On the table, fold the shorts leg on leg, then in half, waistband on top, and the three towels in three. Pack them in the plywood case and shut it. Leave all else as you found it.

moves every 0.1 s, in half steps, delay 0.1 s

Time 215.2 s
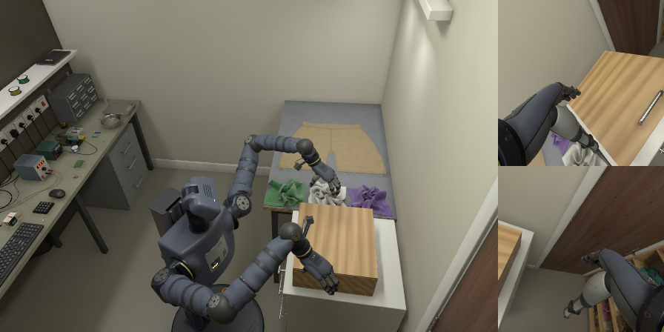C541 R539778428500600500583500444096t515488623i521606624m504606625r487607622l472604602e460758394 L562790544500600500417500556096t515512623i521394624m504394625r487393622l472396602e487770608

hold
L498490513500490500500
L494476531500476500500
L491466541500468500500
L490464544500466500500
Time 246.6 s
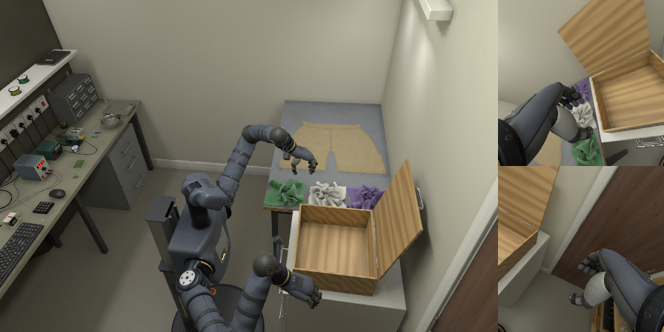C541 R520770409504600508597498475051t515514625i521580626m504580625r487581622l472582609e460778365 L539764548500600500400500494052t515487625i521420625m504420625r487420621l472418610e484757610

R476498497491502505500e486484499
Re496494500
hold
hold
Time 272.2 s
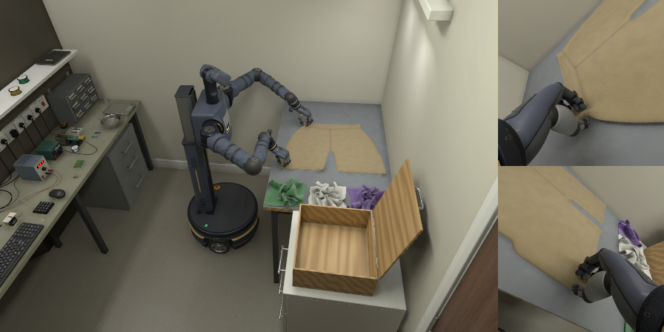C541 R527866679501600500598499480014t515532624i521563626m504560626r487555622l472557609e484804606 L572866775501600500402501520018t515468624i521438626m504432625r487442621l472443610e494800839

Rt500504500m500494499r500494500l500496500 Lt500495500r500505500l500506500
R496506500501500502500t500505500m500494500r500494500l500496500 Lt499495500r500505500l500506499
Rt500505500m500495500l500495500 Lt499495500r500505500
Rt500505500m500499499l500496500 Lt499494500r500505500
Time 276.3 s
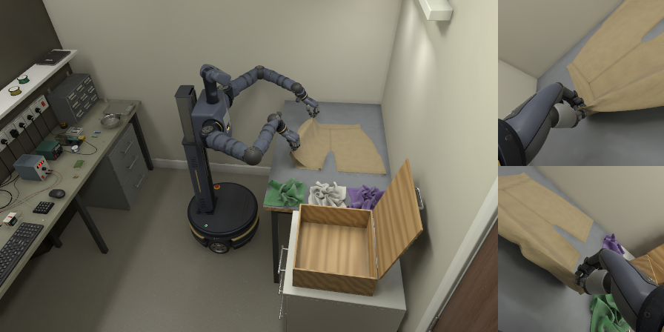C541 R542833676500600500598500480000t515547623i522559625m505556625r488553622l472555609e484787607 L583847773500600500402500520000t516451622i521437626m505438623r487441622l472439609e500794834

R537454493e506476511 L521472497
R540454494e508474514 L523474497
R542460493 L523478497
R545460491 L527476495
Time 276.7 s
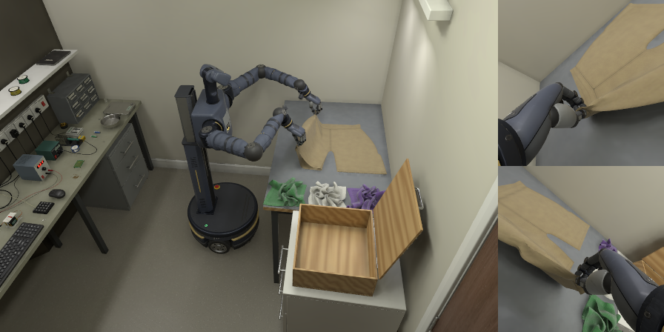C541 R551821675500600500598500480000t515547623i522559625m505556625r488553622l472555609e486782610 L588841773500600500402500520000t516451622i521437626m505438623r487441622l472439609e503790830

R545462491 L527478495
R547464490 L527480495
R548468492 L528480496
R550470491 L529482495
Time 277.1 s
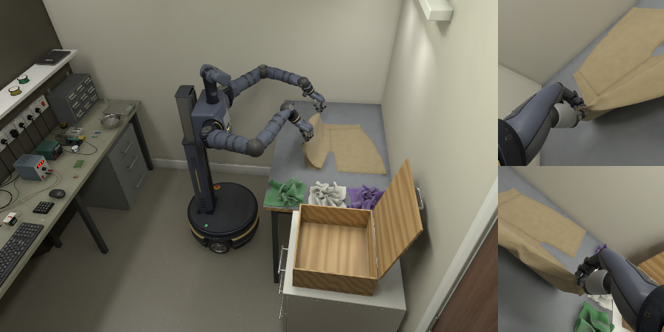C541 R560814673500600500598501481000t515547623i522559625m505556625r488553622l472555609e488779613 L593836772500600500402500520000t516451622i521437626m505438623r487441622l472439609e506789827

R553472492 L531484494
R553476489 L531486494
R553478489 L532486496
R556478490 L532488496
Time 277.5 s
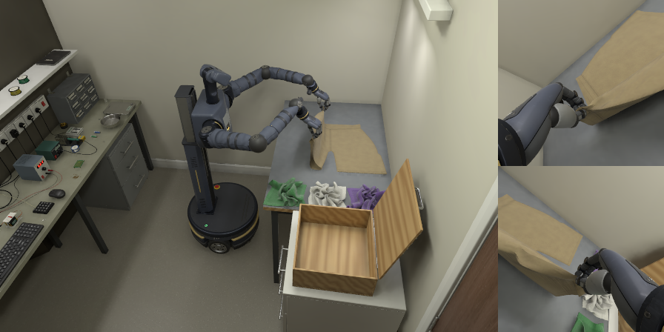C541 R571809671499600500598501481000t515547623i522559625m505556625r488553622l472555609e492777619 L600833771499600500402500520000t516451622i521437626m505438623r487441622l472439609e510788821

R554482491 L529490495
R544488492 L525492496
R531492494 L519494497
R516494496
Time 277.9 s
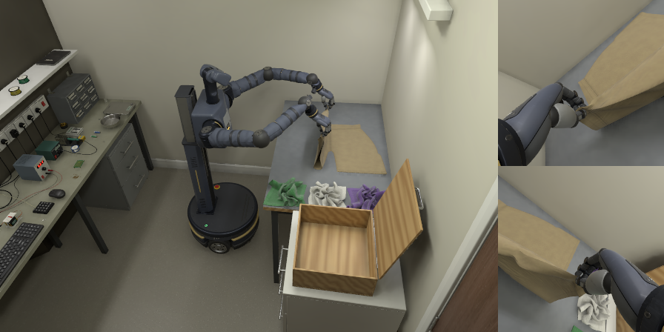C541 R583805670499600500598501481000t515547623i522559625m505556625r488553622l472555609e497776628 L607831769499600500402499520000t516451622i521437626m505438623r487441622l472439609e514788814

hold
hold
hold
hold
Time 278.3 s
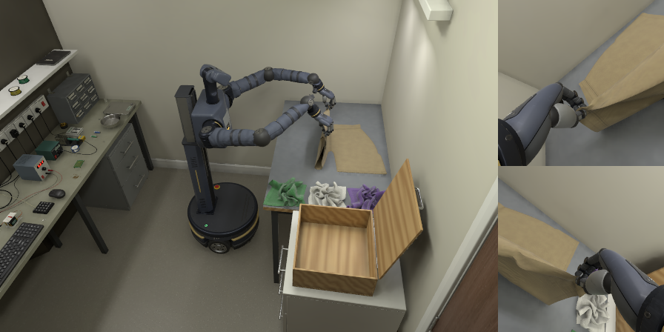C541 R585804669500600500598500481000t515547623i522559625m505556625r488553622l472555609e497776628 L607831769500600500402500520000t516451622i521437626m505438623r487441622l472439609e514788814

hold
hold
hold
R496500502 L498498501 B501500500
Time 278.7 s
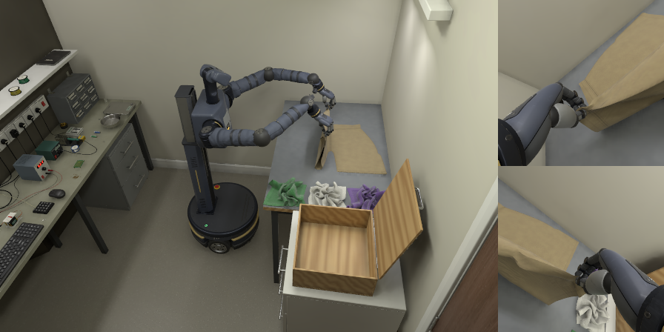C541 R585804669500600500598500480000t515547623i522559625m505556625r488553622l472555609e497776628 L607831769500600500402500520000t516451622i521437626m505438623r487441622l472439609e514788814

L496498502 B502500500
R494500501 L495500503 B503500499
R492500502 L492500502 B504500499
R489498501 L489500501 B505500499
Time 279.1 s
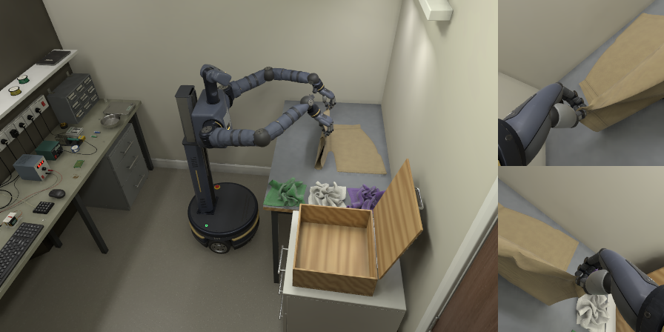C541 R585805669500600500598500480000t515547623i522559625m505556625r488553622l472555609e497776627 L607831769500600500402500520000t516451622i521437626m505438623r487441622l472439609e514788815

R489498504 L487498505 B506500500
R487498505 L485500506500498500500 B507500499
R484498504 L485500506 B508500499
R483500502 L482500505 B509500499
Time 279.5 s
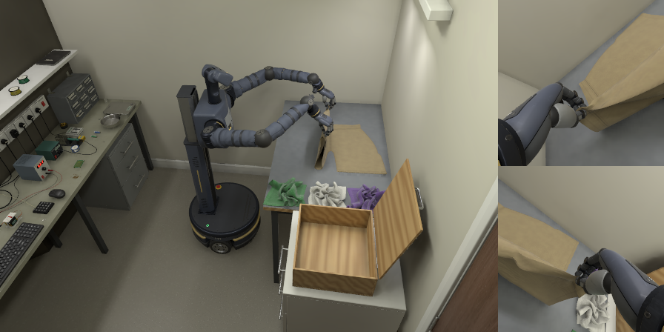C541 R585804669500600500598500480000t515547623i522559625m505556625r488553622l472555609e499776625 L607830769500600500402500519000t516451622i521437626m505438623r487441622l472439609e515788817

R481500503 L480498504 B510500499
R480500504 L478500505 B511500499
R478498505500498500500 L478500505 B512500499
R476498506 L477500508 B512500498
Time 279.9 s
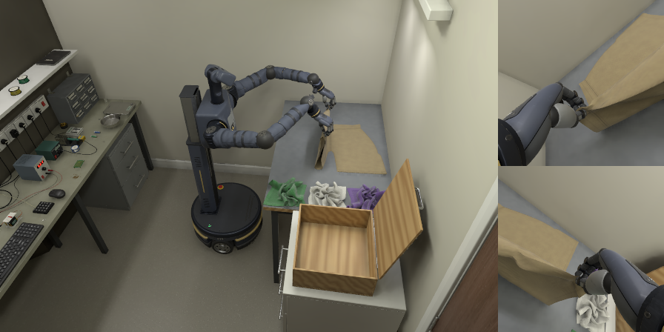C541 R585804669500600500598500480000t515547623i522559625m505556625r488553622l472555609e502776621 L607831769500600500402500519000t516451622i521437626m505438623r487441622l472439609e518788821

R476500506 L474500507 B513500498
R474500507 L472498506 B513500498
R474500507 L471498509 B514500498
R473500508 L470500512 B515500498
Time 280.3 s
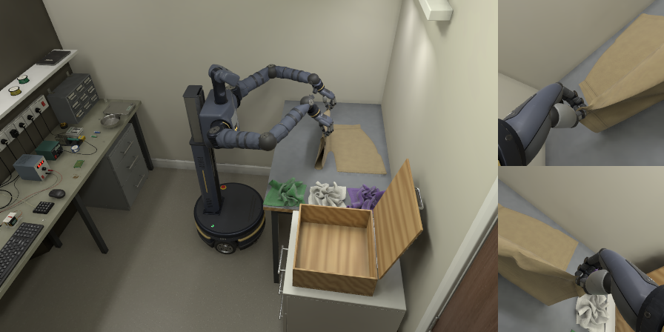C541 R585804669500600500598500480000t515547623i522559625m505556625r488553622l472555609e505775617 L608831769500600500402500520000t516451622i521437626m505438623r487441622l472439609e521788824

R471498509 L469500510500498500500 B516500498
R471500509 L469500510 B516500498
R471500509500498500500 L467498511 B516500498
R469498510 L466498509 B516500498
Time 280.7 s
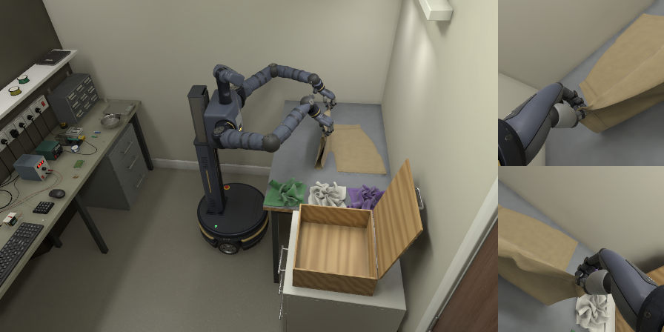C541 R585804669500600500598500480000t515547623i522559625m505556625r488553622l472555609e508775614 L608831769500600500402500520000t516451622i521437626m505438623r487441622l472439609e523788827

R469498510 L466500509 B517500498
R468498508 L467500511 B517500498
R469500510501498502500 L467500511 B517500498
R467500511 L465500510500498500500 B517500498
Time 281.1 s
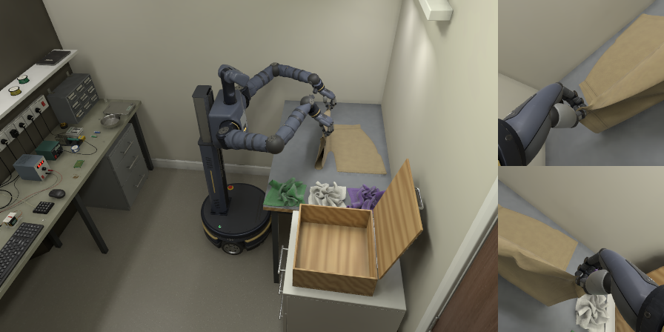C541 R585804669501600500598499480000t515547623i522559625m505556625r488553622l472555609e513775610 L608831769500600500402500520000t516451622i521437626m505438623r487441622l472439609e526788830

R466498509 L463498511 B517500498
R468498508 L466498512 B517500498
R469500510 L467498511 B517500498
R469500510 L466500509 B517500498
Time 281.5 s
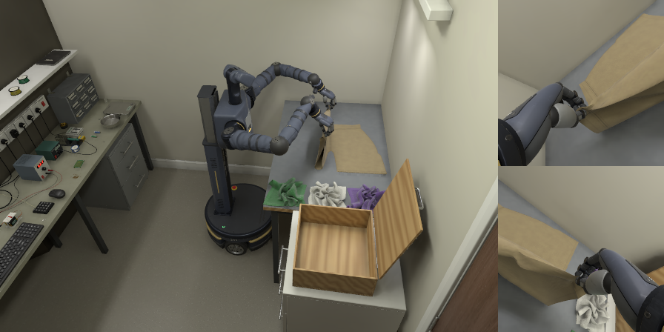C541 R585804669500600500598500480000t515547623i522559625m505556625r488553622l472555609e519774606 L608830769501600500402501520000t516451622i521437626m505438623r487441622l472439609e530789833

R468500508500498500500 L466500509 B517500498
R468498508 L467500511501498502500 B517500497
R471498509 L467500511 B516500497
R471500509 L469500510 B516500498
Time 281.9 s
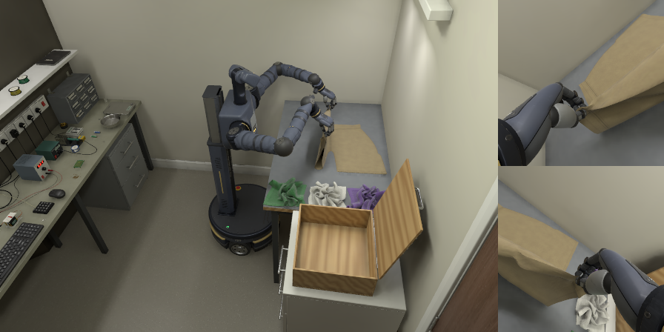C541 R585804668500600500598500480000t515547623i522559625m505556625r488553622l472555609e524773603 L609831768500600500402500520000t516451622i521437626m505438623r487441622l472439609e533790835

R472500511 L467498511 B516500499
R473498510 L469498510 B515500498
R475498509 L472500511500498500500 B514500498
R474498507500498500500 L473500508 B513500498
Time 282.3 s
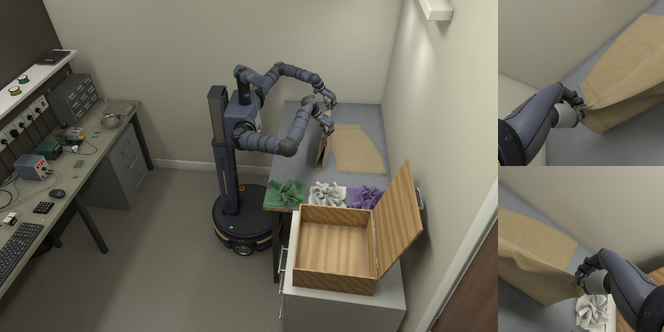C541 R586804669500600500598500480000t515547623i522559625m505556625r488553622l472555609e528773601 L609831769500600500402500520000t516451622i521437626m505438623r487441622l472439609e534791837

R474500507 L473498508 B513500499
R476500506 L475498509 B512500499
R479500507 L477500508 B512500498
R481500506 L479500507 B511500498
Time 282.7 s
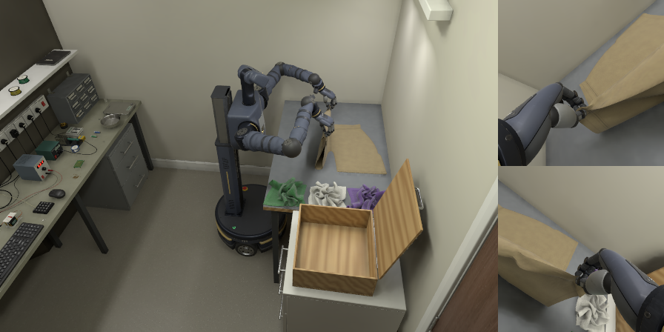C541 R586804669501600500598500480000t515547623i522559625m505556625r488553622l472555609e533772599 L609830769500600500402500520000t516451622i521437626m505438623r487441622l472439609e536792838

R482500505 L481500506 B510500499
R484498504501498502500 L482500505 B508500499
R485498506 L483500507500498500500 B508500499
R487498505 L485500506 B507500499
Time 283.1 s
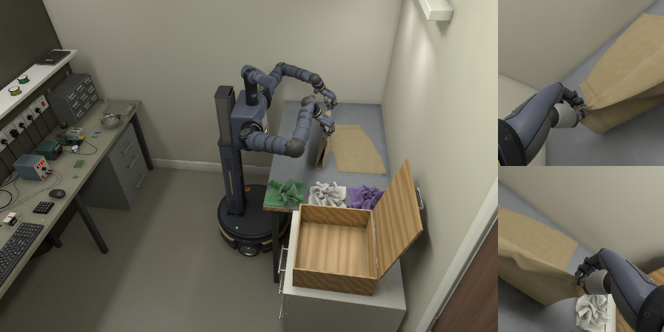C541 R586804668500600501598500480000t515547623i522559625m505556625r488553622l472555609e536772597 L609831768500600500402500520000t516451622i521437626m505438623r487441622l472439609e538793839

R489498504 L489500504 B506500499
R490500503 L489500504 B505500499
R491500505 L489498506 B504500500
R495498503 L493498504 B503500500
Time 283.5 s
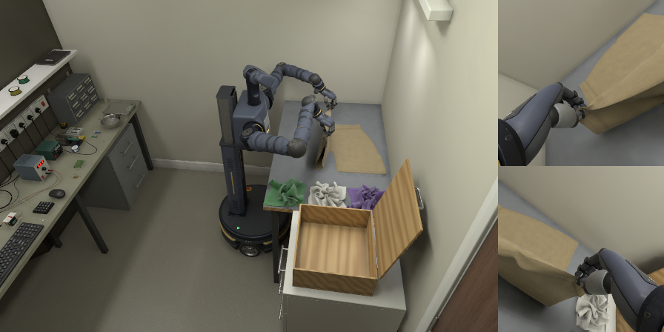C541 R586804669500600501598500480000t515547623i522559625m505556625r488553622l472555609e538771597 L609831769500600500402500520000t516451622i521437626m505438623r487441622l472439609e538793839

R496498502
B501500500
R497500499
hold
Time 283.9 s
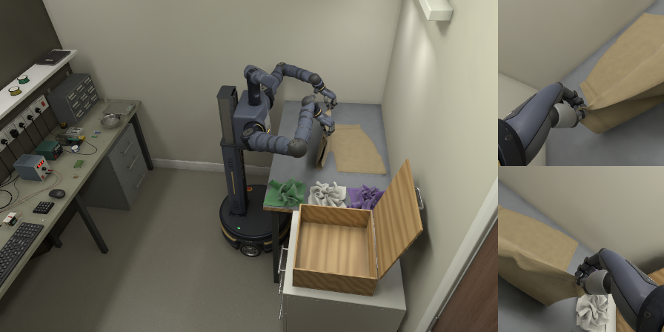C541 R586804669500600501598500480000t515547623i522559625m505556625r488553622l472555609e539771597 L609831769500600500402500520000t516451622i521437626m505438623r487441622l472439609e538794839

L498500501
hold
hold
hold
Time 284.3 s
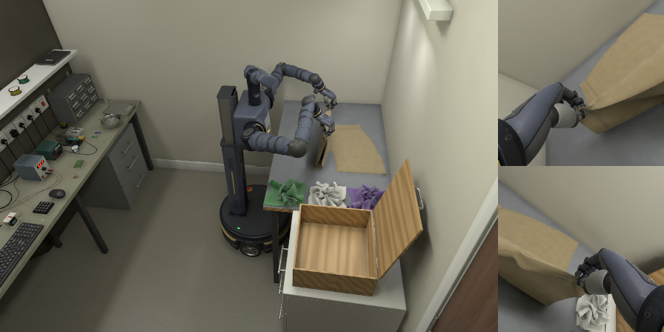C541 R586804669500600501598500480000t515547623i522559625m505556625r488553622l472555609e539771597 L609831769500600500402500520000t516451622i521437626m505438623r487441622l472439609e538794839

hold
hold
hold
hold
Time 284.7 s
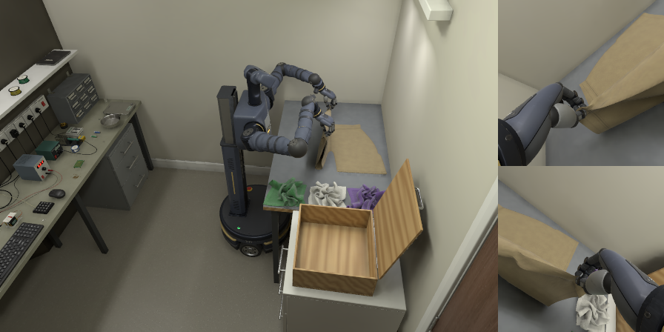C541 R586804669500600501598500480000t515547623i522559625m505556625r488553622l472555609e539771597 L609831769500600500402500520000t516451622i521437626m505438623r487441622l472439609e538794839

hold
hold
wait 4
R512498498 L506498499
R528496496 L514496497501500502500
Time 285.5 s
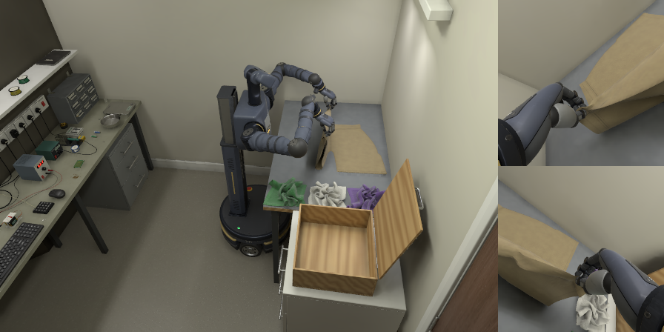C541 R586804669500600501598500480000t515547623i522559625m505556625r488553622l472555609e539771597 L609831769500600500402500520000t516451622i521437626m505438623r487441622l472439609e538793839

R544494492 L523496497
R556494490499500498500 L530498497499500503500
R561496490 L534498495500500504500
R561500490 L534498495
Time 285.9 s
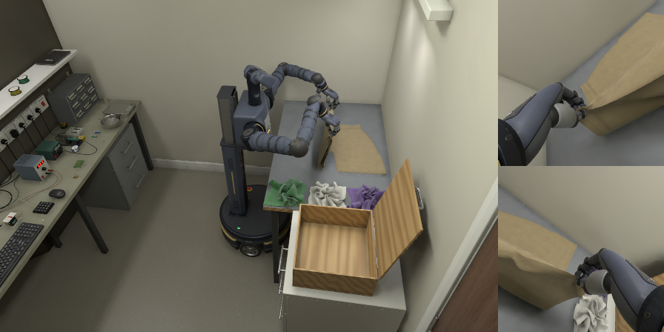C541 R597803667500600500598500480000t515547623i522559625m505556625r488553622l472555609e541772599 L614830768498600500402498520000t516451622i521437626m505438623r487441622l472439609e543792836

R562502489499500498500 L534500495501500502500
R561504490 L534502495501500502500
R561506490500500496500 L533504494502500504500
R560512488 L533506494
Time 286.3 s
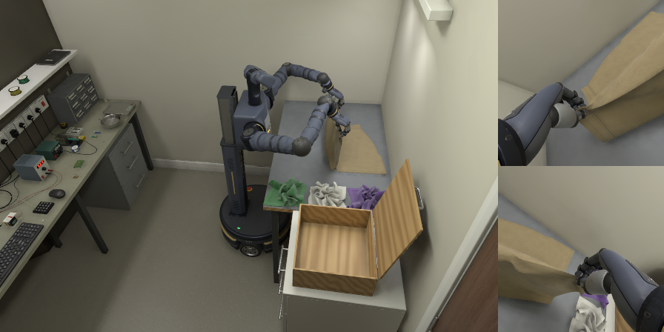C541 R610804665500600500598499480000t515547623i522559625m505556625r488553622l472555609e545774603 L622830767496600501402496520000t516451622i521437626m505438623r487441622l472439609e549792833

R560516488 L535510493499500503500
R558518489 L536510494499500503500
R556520490 L534512495502500504500
R556522490 L531514494
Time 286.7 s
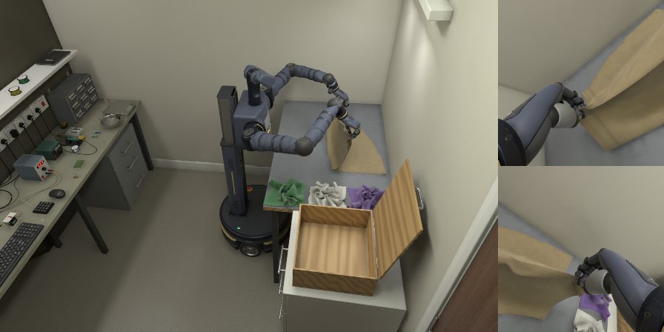C541 R622807663501600500598499480000t515547623i522559625m505556625r488553622l472555609e548776605 L628832766493600501402493520000t516451622i521437626m505438623r487441622l472439609e554791830

R554526491 L531516494501500502500
R553530489499500498500 L531516494499500503500
R552532490500500496500 L529518495499500503500
R550534491 L528520496501500502500e518494483
